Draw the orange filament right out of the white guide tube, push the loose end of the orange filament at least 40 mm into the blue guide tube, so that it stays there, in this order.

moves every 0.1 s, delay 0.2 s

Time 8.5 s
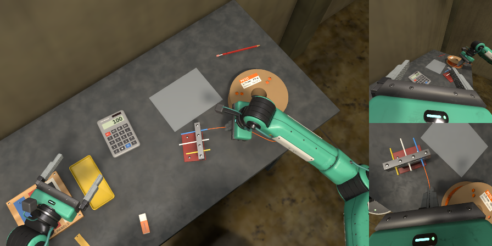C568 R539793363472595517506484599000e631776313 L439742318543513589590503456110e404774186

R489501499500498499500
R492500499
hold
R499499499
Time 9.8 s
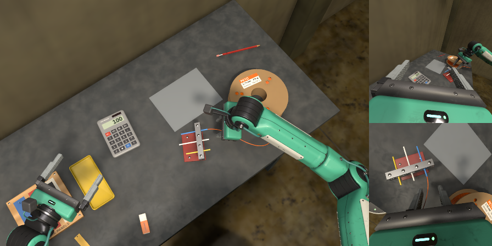C568 R533794363474595516503484599040e626775315 L439742318543513589590503456110e404774186

R508479496
R511471495
R514463495e506487504
R517460495e511479505
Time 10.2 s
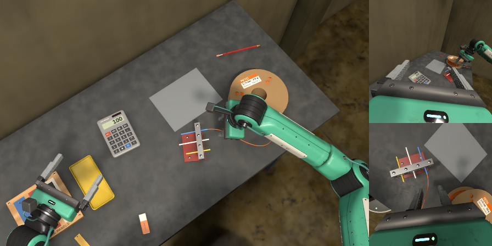C568 R536788362474595516504484599040e627773316 L439742318543513589590503456110e404774186

R519460495e518469506
R520464496e521465505
R517472498e518469503
R513480499e513479501
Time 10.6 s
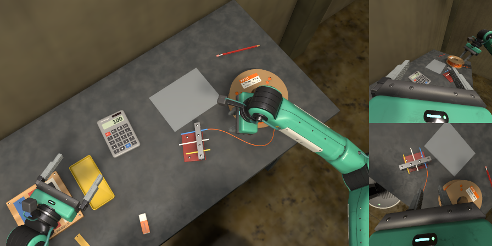C568 R542772361474595516504484599040e633763318 L439742318543513589590503456110e404774186

R507489499
hold
R501499499
hold
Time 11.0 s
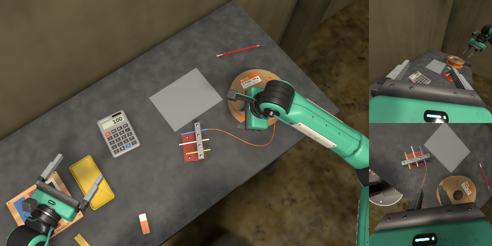C568 R547765360474595516503484599040e638754318 L439742318543513589590503456110e404775186

hold
hold
hold
hold
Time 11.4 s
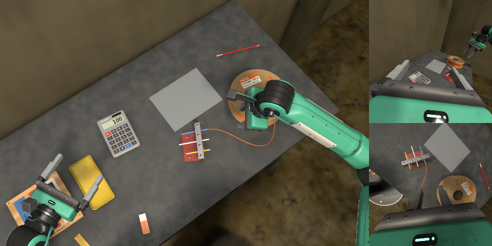C568 R547765360474595516503484599040e638754318 L439742318543513589590503456110e404775186

hold
hold
hold
hold
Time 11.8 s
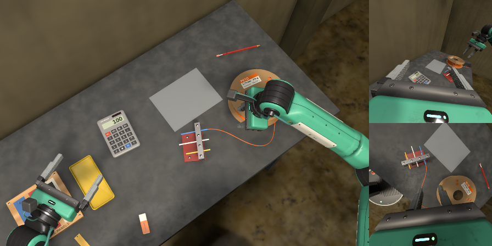C568 R547765361474595516503484599040e638754318 L439742318543513589590503456110e404775186

done
